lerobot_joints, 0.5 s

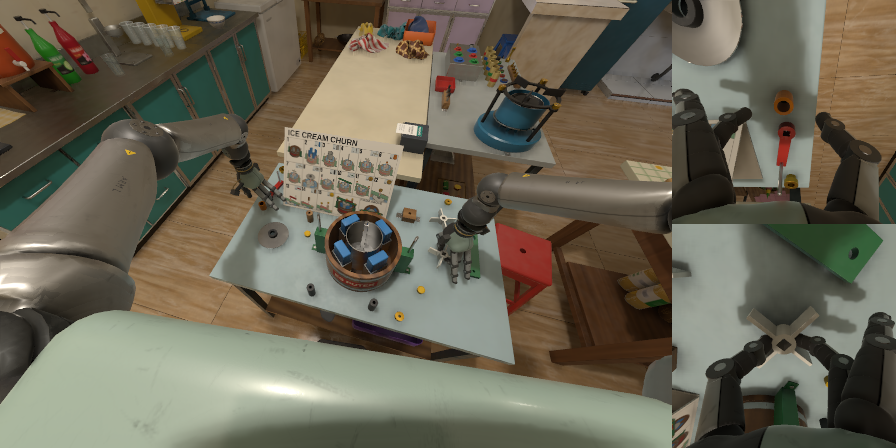R joints 90 42 -125 90 -56 1 -67, 519 -306 42, -3 -2 -100, -91 -41 3, 21, tips 0 -21 144, 23 94 136, 0 18 145, -23 94 136. L joints 85 28 -126 42 -59 27 7, 652 392 63, -2 -4 -100, 26 96 -4, 75, tips 0 47 145, 23 -96 134, 0 -46 147, -23 -102 129. Torso joints 760. Base. Camera 127 10 735, 55 8 -83, 14 -99 0
{"right_j1.pos": 89.9, "right_j2.pos": 41.9, "right_j3.pos": -125.1, "right_j4.pos": 89.6, "right_j5.pos": -56.5, "right_j6.pos": 0.6, "right_j7.pos": -66.6, "right_grip.pos": 17, "right_thumb_x.pos": 0.0, "right_thumb_y.pos": -20.8, "right_thumb_z.pos": 144.0, "right_index_x.pos": 23.0, "right_index_y.pos": 94.1, "right_index_z.pos": 136.4, "right_middle_x.pos": 0.0, "right_middle_y.pos": 18.3, "right_middle_z.pos": 145.4, "right_ring_x.pos": -23.0, "right_ring_y.pos": 94.4, "right_ring_z.pos": 136.2, "left_j1.pos": 85.1, "left_j2.pos": 28.5, "left_j3.pos": -126.3, "left_j4.pos": 42.2, "left_j5.pos": -58.6, "left_j6.pos": 26.6, "left_j7.pos": 6.9, "left_grip.pos": 60, "left_thumb_x.pos": 0.0, "left_thumb_y.pos": 47.3, "left_thumb_z.pos": 145.0, "left_index_x.pos": 23.0, "left_index_y.pos": -96.4, "left_index_z.pos": 134.5, "left_middle_x.pos": 0.0, "left_middle_y.pos": -45.7, "left_middle_z.pos": 146.6, "left_ring_x.pos": -23.0, "left_ring_y.pos": -102.3, "left_ring_z.pos": 128.8, "t1.pos": 760.1, "forward.pos": 0.0, "left.pos": 0.0, "turn_left.pos": 0.0}

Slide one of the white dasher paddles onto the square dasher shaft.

{"right_j1.pos": 101.2, "right_j2.pos": 45.6, "right_j3.pos": -123.6, "right_j4.pos": 98.2, "right_j5.pos": -65.5, "right_j6.pos": 4.8, "right_j7.pos": -65.7, "right_grip.pos": 6, "right_thumb_x.pos": 0.0, "right_thumb_y.pos": -10.0, "right_thumb_z.pos": 140.2, "right_index_x.pos": 23.0, "right_index_y.pos": 85.7, "right_index_z.pos": 141.5, "right_middle_x.pos": 0.0, "right_middle_y.pos": 0.1, "right_middle_z.pos": 138.2, "right_ring_x.pos": -23.0, "right_ring_y.pos": 85.8, "right_ring_z.pos": 142.0, "left_j1.pos": 84.9, "left_j2.pos": 28.3, "left_j3.pos": -126.4, "left_j4.pos": 41.9, "left_j5.pos": -58.4, "left_j6.pos": 26.7, "left_j7.pos": 6.8, "left_grip.pos": 60, "left_thumb_x.pos": 0.0, "left_thumb_y.pos": 48.3, "left_thumb_z.pos": 144.9, "left_index_x.pos": 23.0, "left_index_y.pos": -100.8, "left_index_z.pos": 130.3, "left_middle_x.pos": 0.0, "left_middle_y.pos": -45.8, "left_middle_z.pos": 146.5, "left_ring_x.pos": -23.0, "left_ring_y.pos": -102.4, "left_ring_z.pos": 128.7, "t1.pos": 762.0, "forward.pos": 0.0, "left.pos": 0.0, "turn_left.pos": 0.0}
